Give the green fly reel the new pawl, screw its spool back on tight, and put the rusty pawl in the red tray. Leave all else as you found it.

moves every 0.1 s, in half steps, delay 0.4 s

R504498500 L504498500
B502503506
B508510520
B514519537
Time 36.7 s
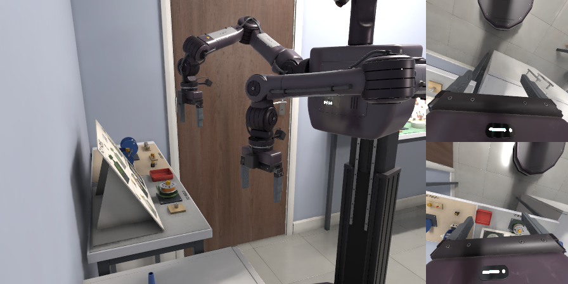C515 R475565558500600500561500421110e536476599 L529595457500600500561500421110e586513413

L503502488 B519527551
B522531559
B523531560
B520528554
B515521541
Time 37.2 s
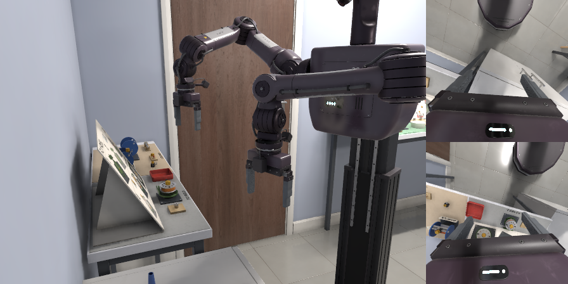C515 R472566540500600499567499426110e531476588 L534594444500600499567499426110e592513406

B508512523
hold
hold
hold
hold
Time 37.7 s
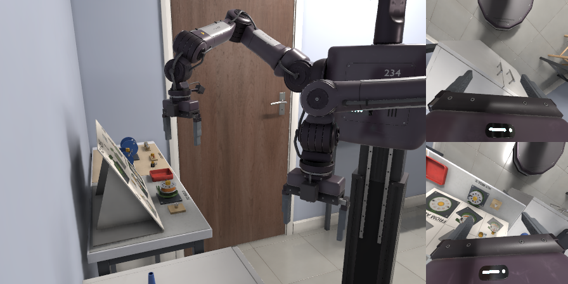C515 R473565490500600500580500441110e520476549 L552595408500600501580500441110e617513383

hold
hold
hold
hold
hold
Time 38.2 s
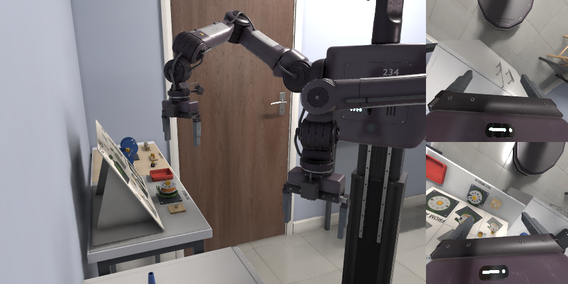C515 R472566491500600500581499441110e520476547 L552594410500600500581500441110e618513383

hold
R488504517500532500460e502490492
R474514536500562500460e499500497
R466532548500572500460e487524509
R463554551500574500500
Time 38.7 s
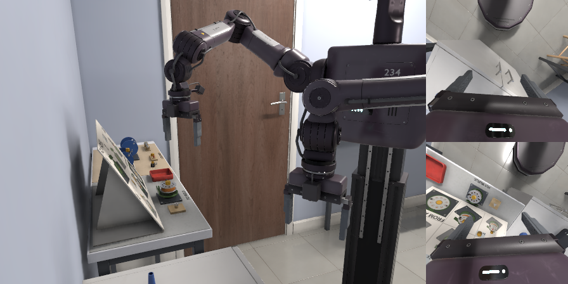C515 R473565491500600500581500441110e520476547 L552594409500600500581500441110e619513382

R464566548502574501460
R471572541501572503460
R476574537501572503460
R480570530499572502460
R486560525499572502460
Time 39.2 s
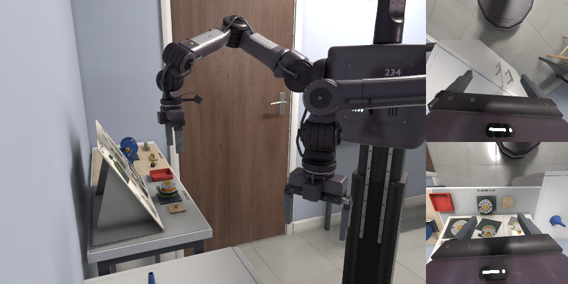C515 R464575501501600500534499406084e518480549 L552594409500600500581500441110e619513382

R490544518500568500466
R497524510500542500500
hold
hold
hold
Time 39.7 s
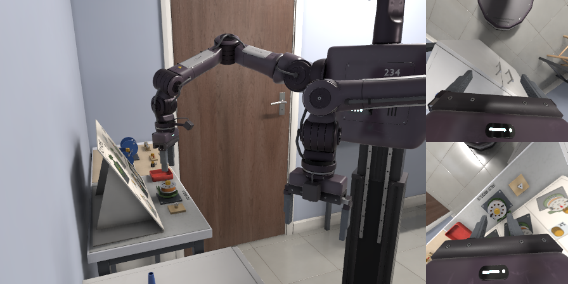C515 R457594510500600500465500406037e513495552 L552594409500600500581500441110e619513382

hold
hold
R504496501
R508496502
R508496502
hold
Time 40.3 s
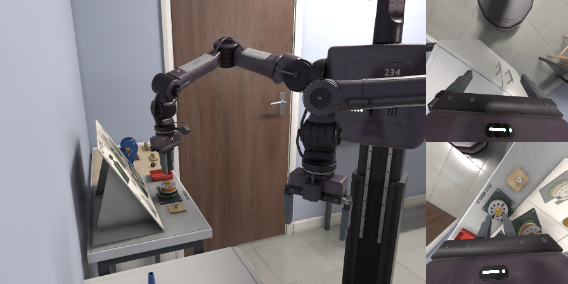C515 R457596510500600500454500411025e512498553 L552594409500600500581500441110e619513382

hold
hold
R501514498
R499530497500498500500
R501534498500496500500
R502530501499496502500
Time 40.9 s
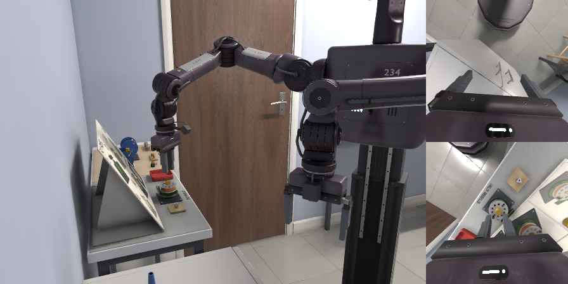C515 R457596510500600500455500411025e512497553 L552594409500600500581500441110e619513382

R504524501
R506516502500498500500
R504510501
R504508501
R504504501
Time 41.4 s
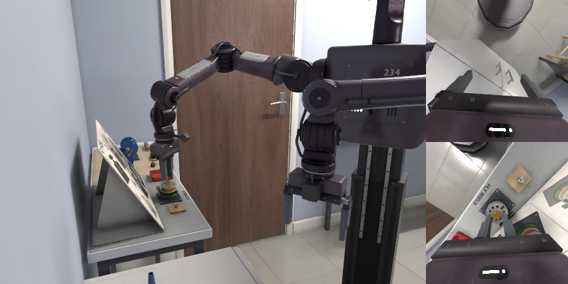C515 R456604510500600500457500410025e510503552 L552595409500600500581500441110e619513382

hold
hold
R504496501500500500475
hold
hold
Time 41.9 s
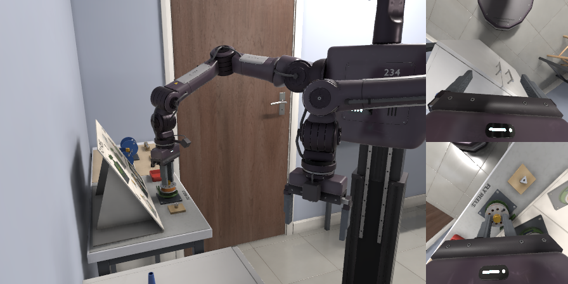C515 R456607510501600500457500410025e509505552 L552595409500600500581500441110e619513382

hold
hold
hold
hold
hold
R506498502499456502500
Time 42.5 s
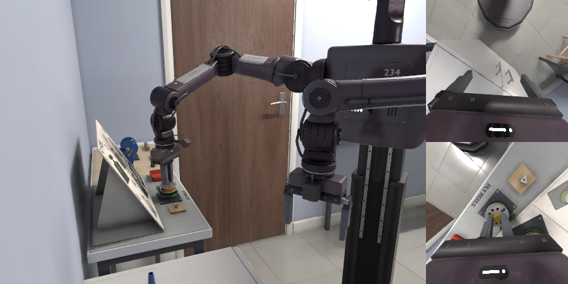C515 R456607510501600500457500410016e509505552 L552594409500600500581500441110e619513382

R506498502499410502500
R506498502500396500500
R506498502500396500500e495488488
R506498502500396500500
R506498502500394500500
R506498502500394500500e496476480
R504498501500396500500
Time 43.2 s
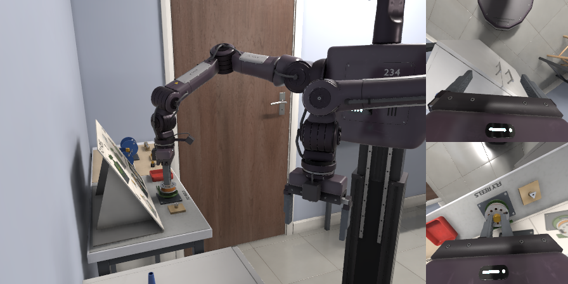C515 R456607510500600500509500400016e509503551 L552595409500600500581500441110e619513382

R503498503500396500500
R503498503500396500500
R503498503500396500500e495468467
R503498503500396500500
R503498503500394500500
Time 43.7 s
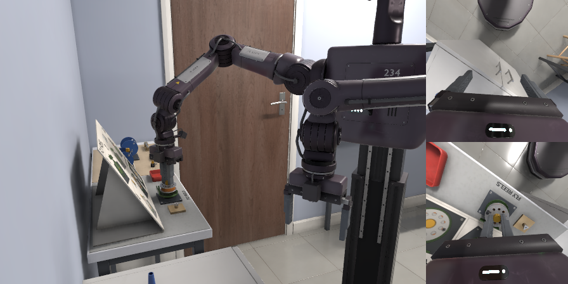C515 R456607510500600500589500454016e509496547 L552595409500600500581500441110e619513382

R503498503500394500500
R503498503500396500500e496474457
R503498503500396500500
R501498503502396501500
R501498503499396502500
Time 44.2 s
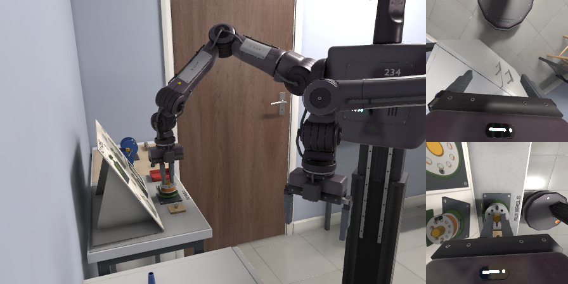C515 R456607510500600500586500551016e508487539 L552595409500600500581500441110e619513382

R501498503499396502500
R501498503500396500500e496486446
R502498501500396500500
R502498501499394502500
R502498501500396500500e498500479
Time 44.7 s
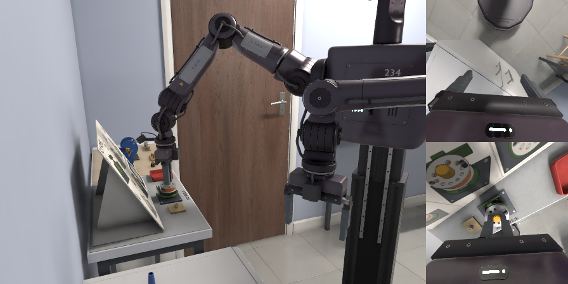C515 R457606510500600499504501600016e508480529 L552595409500600500581500441110e619513382

R502498501500396500500e497504495
R502498501500396500500e496504499
R502498501500396500500e496504501
R502498501500396500500e497506503
R504498501500396500500e498504499
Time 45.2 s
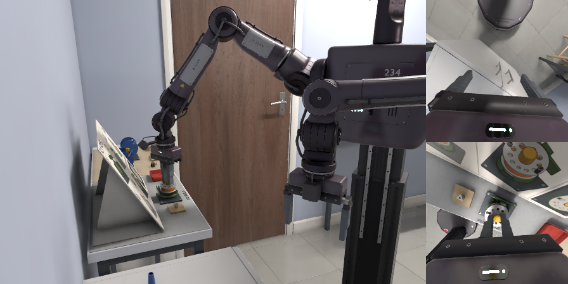C515 R457606510501600500418500557016e508477518 L552595409500600500581500441110e619513382

R504498501498396499500
R504498501498394499500e497500468
R504498501500394500500
R504498501500402500510
R504498501500440500505
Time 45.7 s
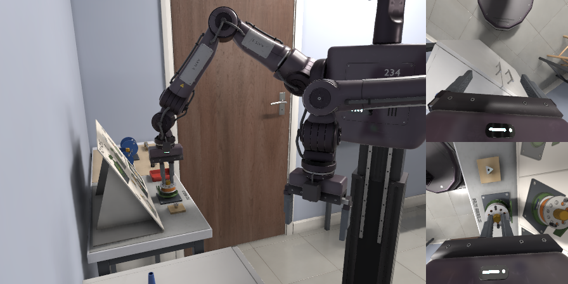C515 R456606510500600500412500453016e508477517 L552595409500600500581500441110e619513382

hold
hold
hold
hold
hold
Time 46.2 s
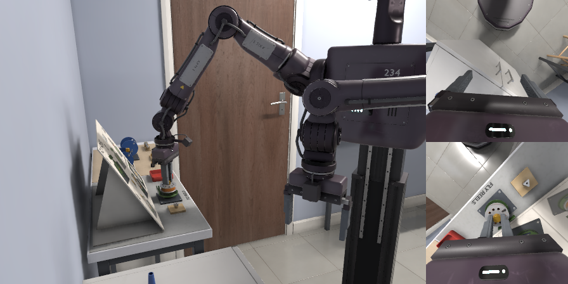C515 R456606510500600500469500405020e508476509 L552595409500600500581500441110e619513382

hold
hold
R502488501
R503482499500506500500
R504486499500544500500
R504494501500584500500
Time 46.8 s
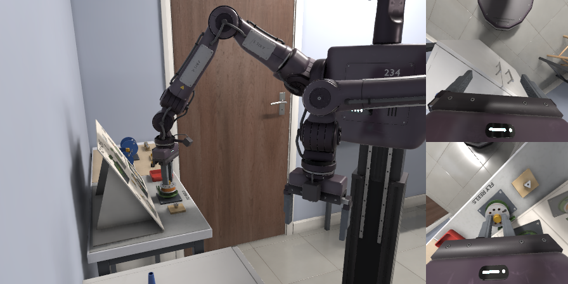C515 R456606510500600500470500405021e508476509 L552595409500600500581500441110e619513382

R504498501500600500500e495512563
R504498501500602500500
R502498501502602501500
R502498501502602501500
R503498499499602502500
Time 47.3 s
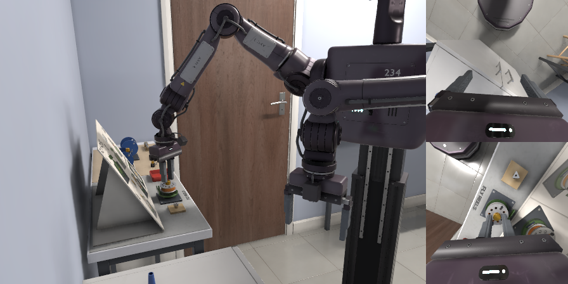C515 R456604510500600500433500426021e509475514 L552595409500600500581500441110e619513382

R504498501500604500500
R504498501500604500500
R504498501500602500500
R504498501502602501500
R504498501502604501500
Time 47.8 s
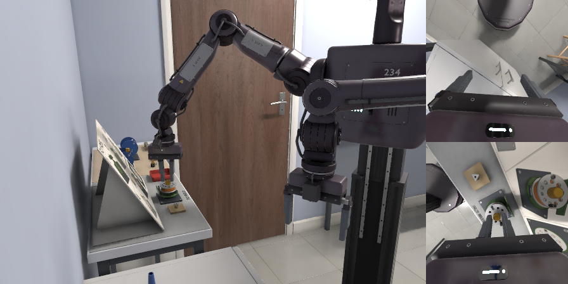C515 R456604510500600500401500515021e509479528 L552595409500600500581500441110e619513382

R503496499500604500500
R504496501500602500500
R503498503500602500500
R504498501500604500500
R504498501502602501500
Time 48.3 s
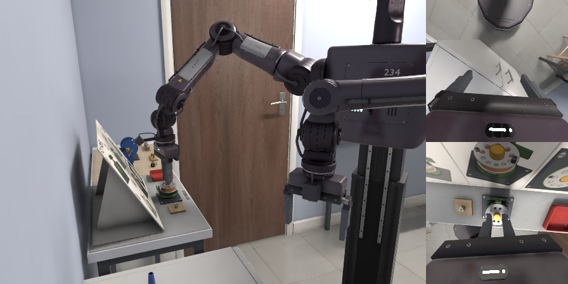C515 R456604510500600500459500591021e509486539 L552595409500600500581500441110e619513382

R504498501502602501500
R504498501500604500500
R506498502500604500500
R506498502500602500500
R504496501500602500500e497520503
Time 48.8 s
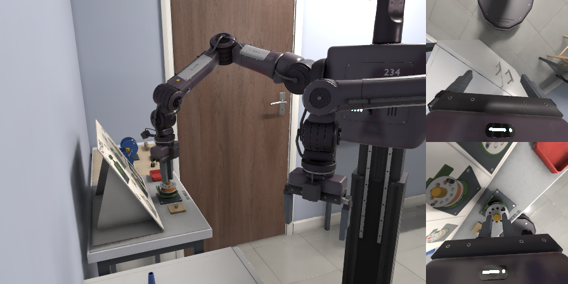C515 R456604510500600500554500584021e509495547 L552594409500600500581500441110e619513382

R504496501502604501500
R504498501500602500500
R506498502500602500500
R505498504500604500500
R506498502500604500500
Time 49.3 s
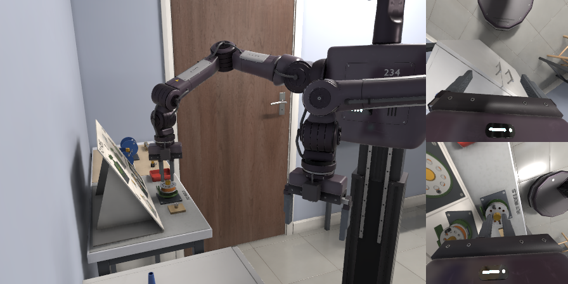C515 R456604510500600500600500491021e510502551 L552595409500600500581500441110e619513382

R504498501500602500500
R504498501500604500500
R504498501500604500500
R504498501500604500500
R504498501500596500500
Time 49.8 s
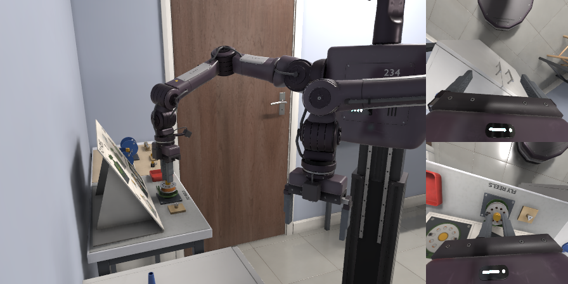C515 R456604510500600500556500417021e510505553 L552594409500600500581500441110e619513382

R504504501500558500500
R504512501500520500500
hold
hold
R504498501
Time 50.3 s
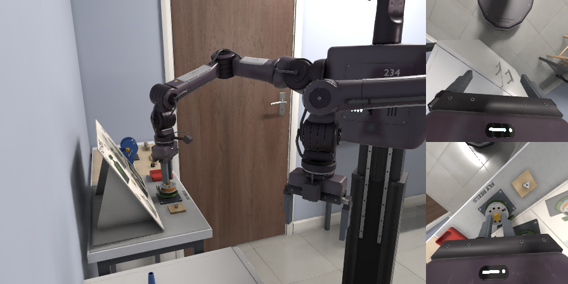C515 R456605510500600500465500406021e510508554 L552594409500600500581500441110e619513382

R504498501499498502479
hold
R504498501500500500500
hold
hold
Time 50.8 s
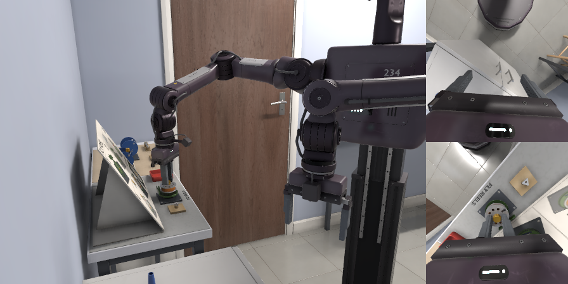C515 R456606510500600500464500407021e510509554 L552595409500600500581500441110e619513382

hold
R504498501500476500500
R504498501500434500500
R504498501500406500500
R504498501500398500500
R504498501500396500500e497494495
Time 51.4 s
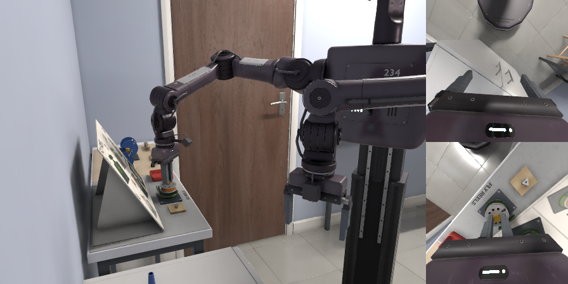C515 R456606510500600500464500407016e510509554 L552595409500600500581500441110e619513382

R504498501500396500500
R504498501500396500500
R504498501500396500500
R504498501500398500500
R504498501498398499500
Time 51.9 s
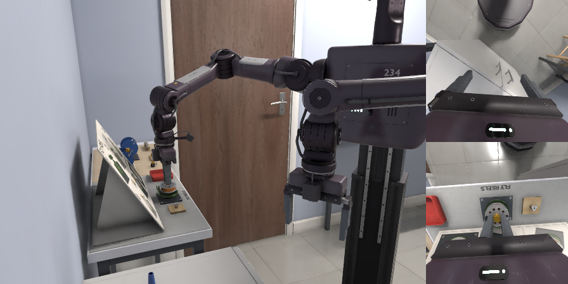C515 R456606510500600500544500410016e509507553 L552595409500600500581500441110e619513382

R504498501498396499500
R504498501500396500500
R503498503500398500500
R503498503498396499500e496476484
R503498503500396500500
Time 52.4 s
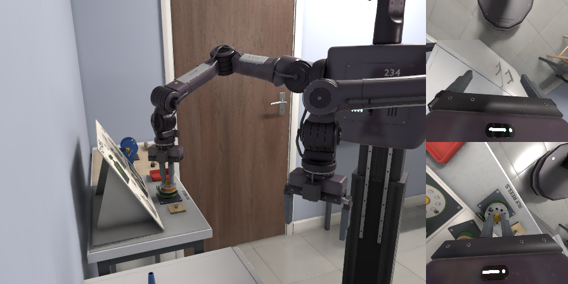C515 R456606510500600500599500488016e509504551 L552594409500600500581500441110e619513382

R504498501499398502500
R502498501499398502500
R502498501500396500500
R502498501500396500500
R502498501499396502500
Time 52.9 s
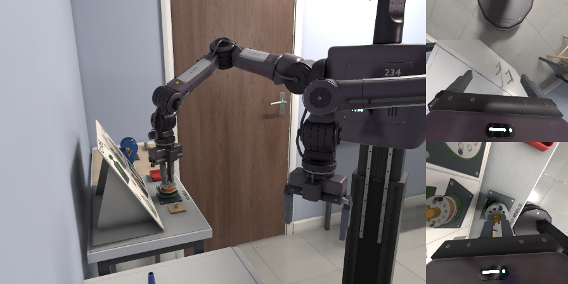C515 R456606510501600500564500577016e509498548 L552594409500600500581500441110e619513382

R502498501499396502500
R502498501500396500500e496470459
R502498501500398500500
R502498501499398502500
R502498501498396499500
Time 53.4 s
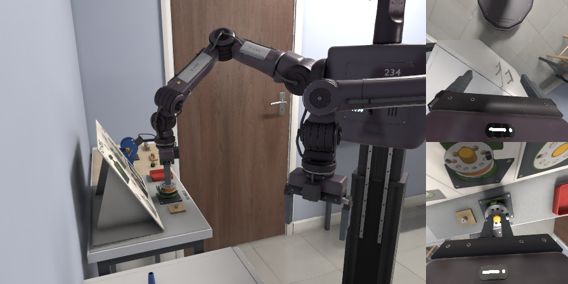C515 R457606510500600500471500596016e508490542 L552594409500600500581500441110e619513382

R502498501500396500500
R502498501500396500500
R502498501500398500500
R502498501500398500500
R502498501500396500500
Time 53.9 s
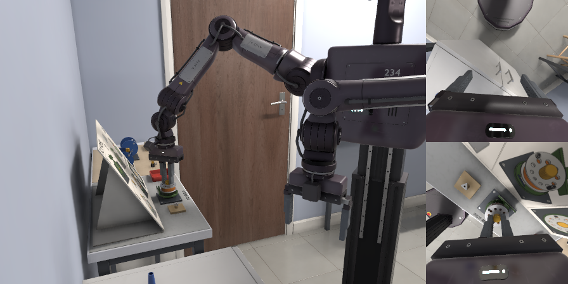C515 R456606510500600500404500528016e508482532 L552594409500600500581500441110e619513382

R504498501500396500500
R504498501500396500500
R504498499500422500510
R504498499500464500505
hold
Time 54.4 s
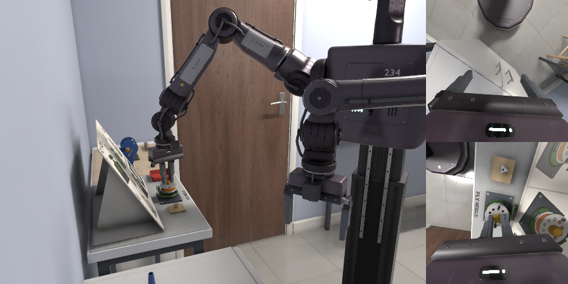C515 R456606510500600500424500435016e508477520 L552594409500600500581500441110e619513382

R504498501500500500500
hold
hold
hold
hold
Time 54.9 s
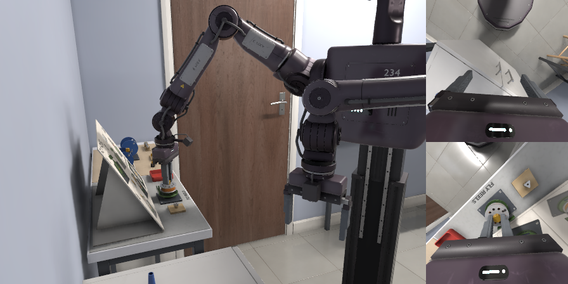C515 R456606510500600500470500404016e508476513 L552595409500600500581500441110e619513382

R502490501
R502484501500506500500
R502486501500544500500
R504494501500584500500
R504498501500600500500
R502498501500602500500
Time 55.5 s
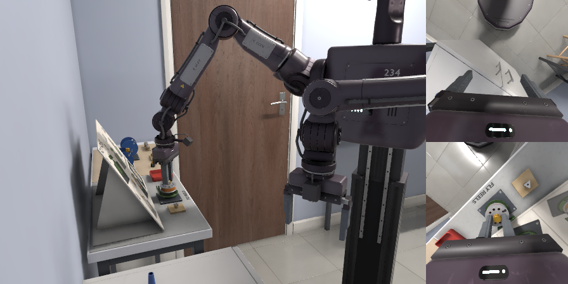C515 R456606510500600500470500405021e509476513 L552595409500600500581500441110e619513382

R503498499500604500500
R504498501502604501500
R504498501502602501500
R503498499500602500500
R502498501499602502500
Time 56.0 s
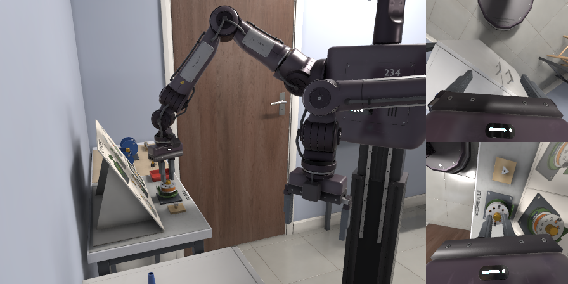C515 R456604510500600500410500457021e509477525 L552594409500600500581500441110e619513382

R504496501499604502500
R504496501500604500500
R504498501500602500500
R504498501502602501500
R504498501500604500500e494530519
